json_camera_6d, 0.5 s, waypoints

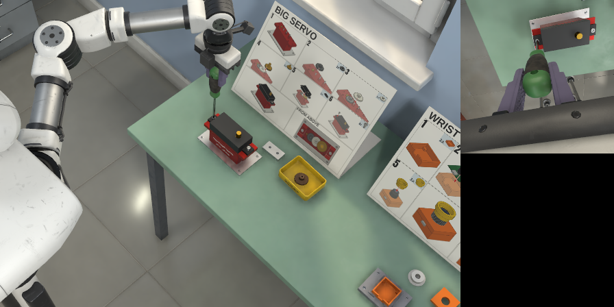R -36 -193 1603, -5 53 85, 73 60 -33, 31. Camera 1494, 5 -54 -84
{"arm": {"position": [-0.036, -0.193, 1.603], "rotation": [0.687, -0.597, 0.415, 0.725, 0.602, -0.335], "gripper": 0.031}}

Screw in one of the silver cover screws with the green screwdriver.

{"arm": {"position": [-0.034, -0.189, 1.602], "rotation": [0.925, 0.341, -0.167, -0.377, 0.776, -0.506], "gripper": 0.022}}
